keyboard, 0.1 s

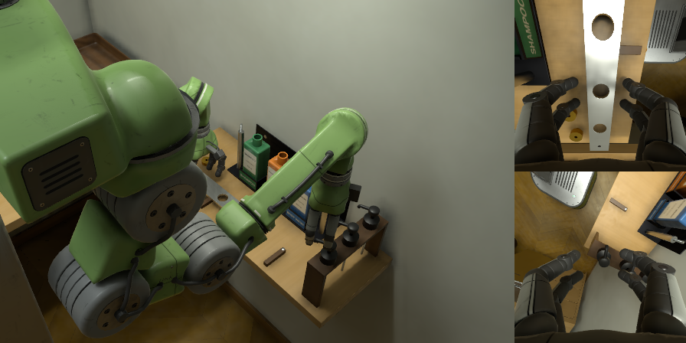R 171 861 709, 0 100 0, 29 0 96, 56, tips 18 -36 146, 18 36 146, -18 36 146, -18 -36 146. L -97 1061 1038, 4 100 -5, -74 0 -68, 64, tips 18 40 147, 18 -40 146, -18 -40 147, -18 40 147. Base. Camera 1089, 3 71 71, 100 -5 0

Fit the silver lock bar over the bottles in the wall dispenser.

L> f4 x1
